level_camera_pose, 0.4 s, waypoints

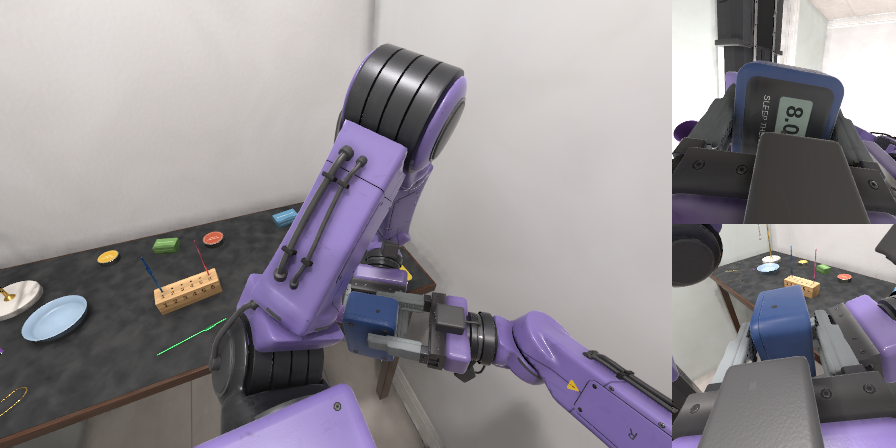R 69 388 246, -95 12 28, 26 -10 96, 61. L 59 449 247, -22 38 -90, 96 -10 -28, 84. Camera 586, 0 63 78, 100 0 0
R517597311405512528526490596061 L515612312478538410596490472084

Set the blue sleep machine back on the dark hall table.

R532595307 L514613318477545414594488468074
